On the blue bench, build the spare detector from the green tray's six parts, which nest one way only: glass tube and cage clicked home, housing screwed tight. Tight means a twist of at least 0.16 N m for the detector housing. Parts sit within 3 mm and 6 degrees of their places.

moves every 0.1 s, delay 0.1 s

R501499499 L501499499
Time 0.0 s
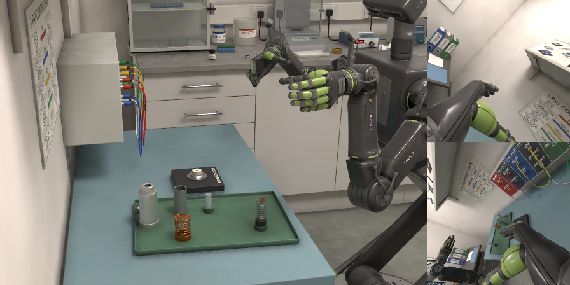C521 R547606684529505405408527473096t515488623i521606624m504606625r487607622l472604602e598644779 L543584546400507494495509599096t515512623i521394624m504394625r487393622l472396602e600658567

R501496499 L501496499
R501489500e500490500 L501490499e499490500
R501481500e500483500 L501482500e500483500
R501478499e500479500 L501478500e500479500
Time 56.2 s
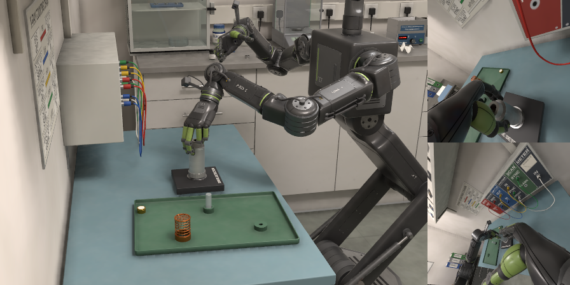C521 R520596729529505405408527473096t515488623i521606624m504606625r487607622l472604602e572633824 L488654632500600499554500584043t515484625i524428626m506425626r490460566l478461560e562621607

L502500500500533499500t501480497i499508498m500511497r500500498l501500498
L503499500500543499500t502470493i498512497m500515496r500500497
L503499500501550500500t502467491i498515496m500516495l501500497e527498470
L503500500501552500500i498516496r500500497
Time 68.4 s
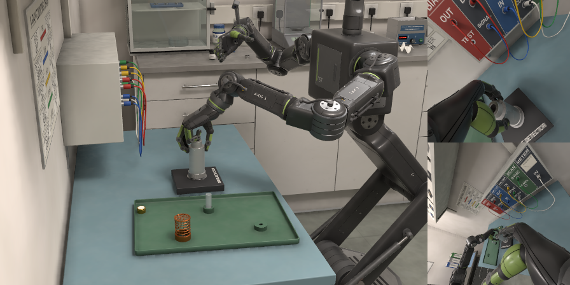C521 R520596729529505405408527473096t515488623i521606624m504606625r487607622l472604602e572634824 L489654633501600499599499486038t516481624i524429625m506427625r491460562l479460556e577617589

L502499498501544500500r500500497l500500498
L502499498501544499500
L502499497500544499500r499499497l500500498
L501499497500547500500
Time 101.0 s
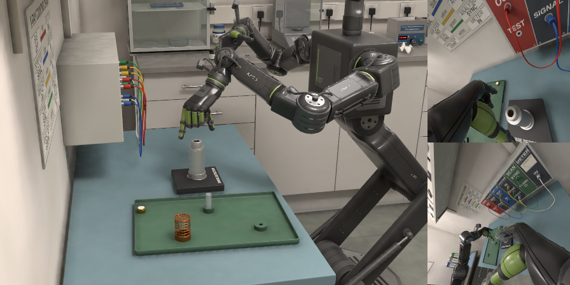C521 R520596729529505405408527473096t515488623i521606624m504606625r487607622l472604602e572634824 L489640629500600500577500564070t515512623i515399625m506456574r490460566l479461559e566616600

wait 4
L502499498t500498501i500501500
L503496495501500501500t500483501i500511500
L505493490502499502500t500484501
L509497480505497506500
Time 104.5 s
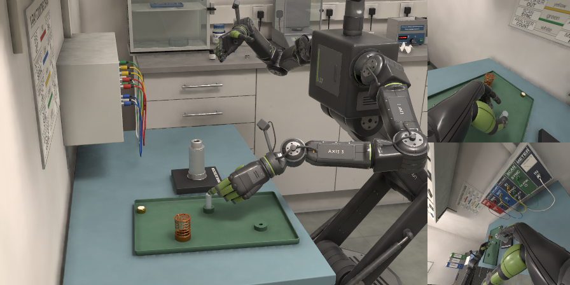C521 R520596729529505405408527473096t515488623i521606624m504606625r487607622l472604602e572634824 L502664583428557539548500588017t515476625i515431625m506456574r490460566l478461560e625636578

L491514507500499500500
L493511505
L497505502
hold
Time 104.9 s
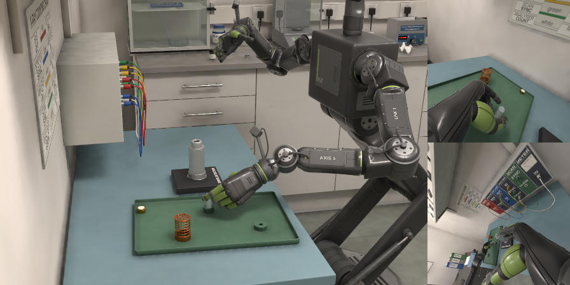C521 R520596729529505405408527473096t515488623i521606624m504606625r487607622l472604602e572634824 L499669585427557538547500588017t515476625i515431625m506456574r490460566l478461560e622641581

L500499500
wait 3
Lt500494500i500505500
hold
Lt500494500i500505500
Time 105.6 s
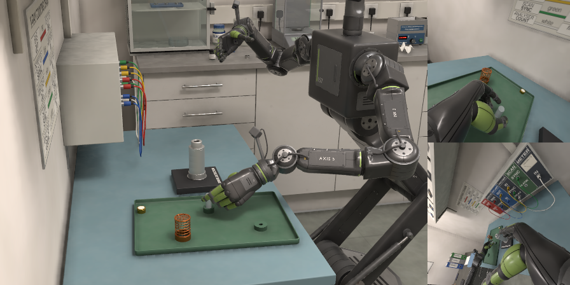C521 R520596729529505405408527473096t515488623i521606624m504606625r487607622l472604602e572634824 L499669585427557538547500588014t515473625i515433626m506456574r490460566l478461560e621641581

Lt500495500i500505500
Lt500495500i500505500
Lt500495500i500505500
Li501506500
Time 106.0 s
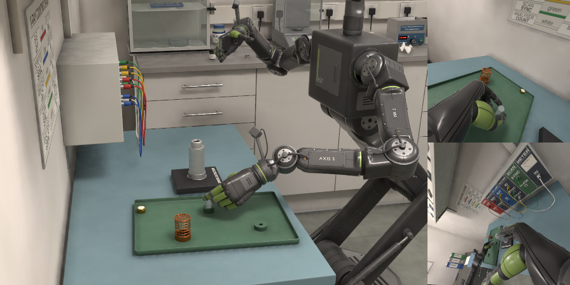C521 R520596729529505405408527473096t515488623i521606624m504606625r487607622l472604602e572634824 L499669585427557538547500588005t515467625i515438626m506456574r490460566l478461560e621641581

Lt501495498i501505498
Lt501490496i502509496m500500497r500500497l501500498
Lt502486495i502513495
L501496500m500500497r500500497l501500497
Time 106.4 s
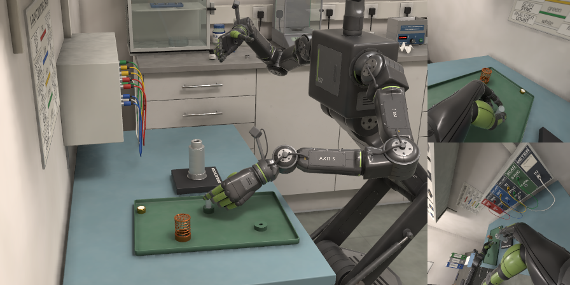C521 R520596729529505405408527473096t515488623i521606624m504606625r487607622l472604602e572634824 L499669585427557538547500588003t515466624i516440625m506456573r490460565l479461559e621641581

L501489500t501487496m500500497r500500497
L500480505i502512496m500500497r500500497l501500498
L498474513m500500497r500500497l500500498
L496469522
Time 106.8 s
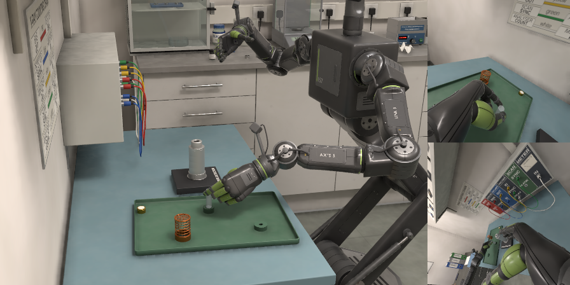C521 R520596729529505405408527473096t515488623i521606624m504606625r487607622l472604602e572634824 L499664586427557538547500588003t515466624i516440625m506456569r490460561l479461556e621639580

L494467531m500500497r500500497l500500498e485497500
L493465537
L493466538m500500497r500499497l500499498
L492466538
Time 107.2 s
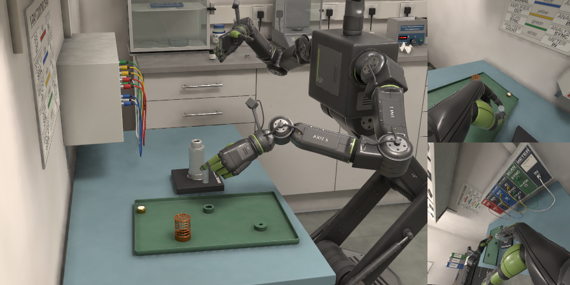C521 R520596729529505405408527473096t515488623i521606624m504606625r487607622l472604602e572634824 L496649600427557538547500588003t515466624i516440625m506456566r490460558l479460554e612639581

L492466538t502487496m500500497l500499498
L493468539
L493469539m500499498r499499499l500499499e464497512
L492475538e464496514
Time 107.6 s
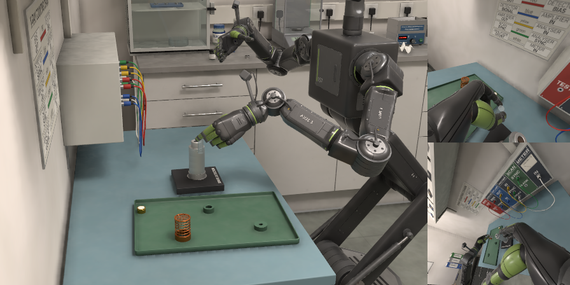C521 R520596729529505405408527473096t515488623i521606624m504606625r487607622l472604602e572634824 L493635617427557538547500588003t515466624i516440625m506456563r490459557l478459552e597640586

L493484535e469500516
L495495526r500498499e480503513
L498505513
L500509504
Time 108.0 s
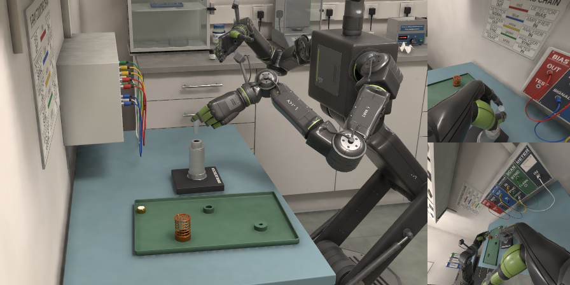C521 R520596729529505405408527473096t515488623i521606624m504606625r487607622l472604602e572634824 L489630631427557538547500588003t515466624i516440625m506455562r490458556l478458551e588640592

L501507500
L502503499
hold
hold
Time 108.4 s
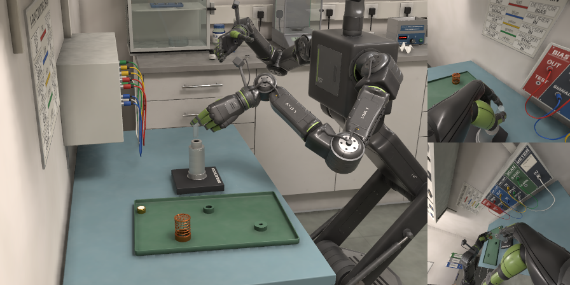C521 R520596729529505405408527473096t515488623i521606624m504606625r487607622l472604602e572634824 L490633631427557538547500588003t515466624i516440625m506455562r490457555l478458551e589642592

L501499499
hold
hold
L501499500
hold
hold
L502499499
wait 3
L501500500
L501501500499500500500
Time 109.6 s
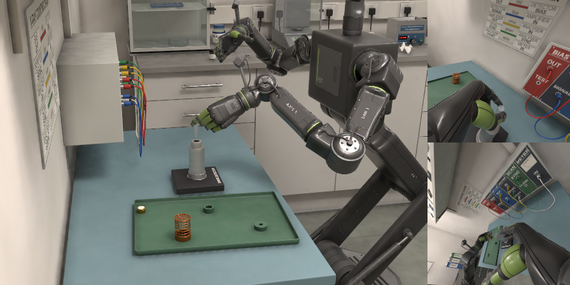C521 R520596729529505405408527473096t515488623i521606624m504606625r487607622l472604602e572634824 L490633631427557538547500588003t515466624i516440625m506455562r490457555l478458551e589642592

L502502500
L502502500499500499500
L501503500
L501503500
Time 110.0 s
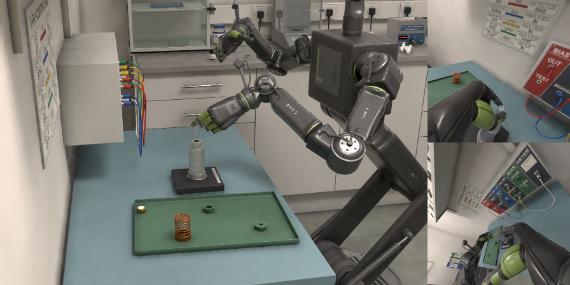C521 R520596729529505405408527473096t515488623i521606624m504606625r487607622l472604602e572634824 L490635631428558538547501588003t515466624i516440625m506455562r490457555l478458551e589642592

L501504500
L501504499
L501505499
L502505499
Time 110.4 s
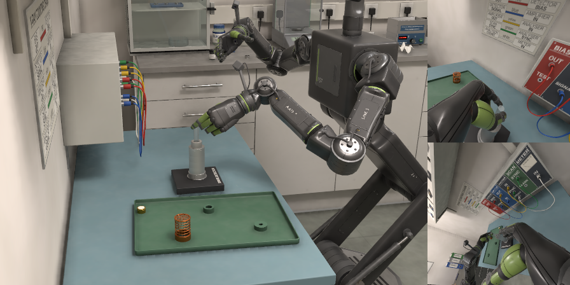C521 R520596729529505405408527473096t515488623i521606624m504606625r487607622l472604602e572634824 L490637631428558538547501588003t515466624i516440625m506455562r490457555l478458551e590643592

L502504500
L501504500
L501504500
L501504499
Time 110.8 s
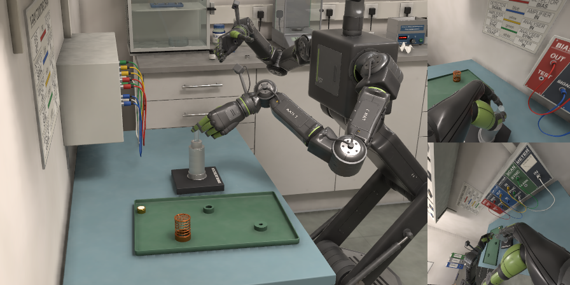C521 R520596729529505405408527473096t515488623i521606624m504606625r487607622l472604602e572634824 L490639631428558538547501588003t515466624i516440625m506455562r490457555l478458551e591644593

L501504499
L501504499t503487496
L501504500
L501504500
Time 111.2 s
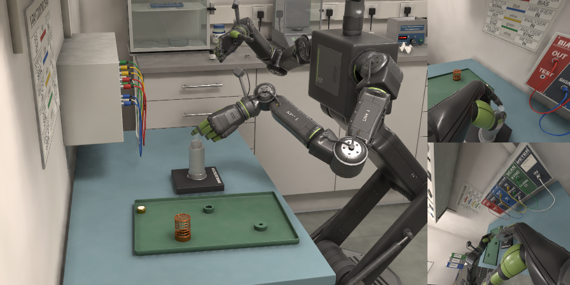C521 R520596729529505405408527473096t515488623i521606624m504606625r487607622l472604602e572634824 L490641631428558538547501588003t516466624i516440625m506455562r490457555l478458551e592645593

L501504500
L501504499
L501504499
L501499500
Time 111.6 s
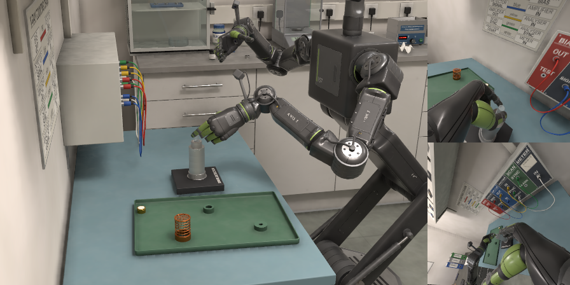C521 R520596729529505405408527473096t515488623i521606624m504606625r487607622l472604602e572634824 L490643631428558538547501588003t517466624i516441625m506455562r490457555l478458551e592646593

hold
hold
L501499499
hold
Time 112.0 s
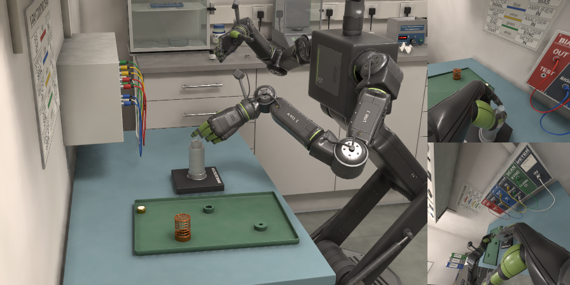C521 R520596729529505405408527473096t515488623i521606624m504606625r487607622l472604602e572634824 L490642631428558538547501588003t517466624i516441625m506455562r490457555l478458551e592646593

hold
Lt501492498i501508498
Lt500498500i500502500
Lt500502500i500499500
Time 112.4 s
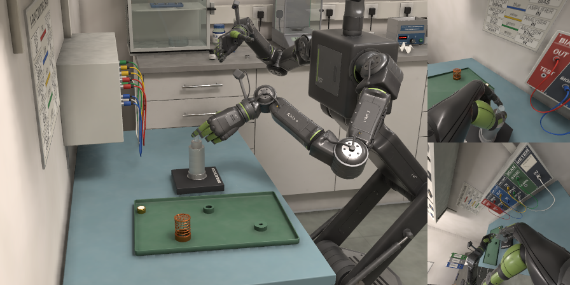C521 R520596729529505405408527473096t515488623i521606624m504606625r487607622l472604602e572634824 L490642631428558538547501588004t517466624i516440625m506455562r490457555l478458551e592646593

Lt500503500i500497500
Lt500507499i500493499m500500501r500501501l500500501
Lt499514499i499485499m500501505r500502504
Lt499511500i499489500m500501504l501502505
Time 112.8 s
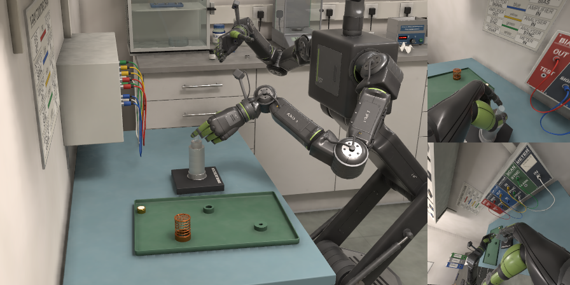C521 R520596729529505405408527473096t515488623i521606624m504606625r487607622l472604602e572634824 L490643631428558538547501588011t516471624i516435625m506455563r490457556l478458552e592646593

Lm500502508r500502506l501501503
Lm500501507r500501504l501503504
Lm500500506l501502503
Lr500500502
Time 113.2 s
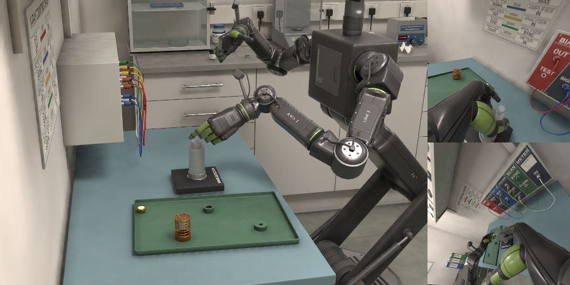C521 R520596729529505405408527473096t515488623i521606624m504606625r487607622l472604602e572634824 L490643631428558538547501588024t515481624i515426625m506457572r490460562l479461556e592646593

Lt500499500r500500502l500500502
L502497499m500500501r500500502
L505491498r500500502
L507484496r500500502l500499501
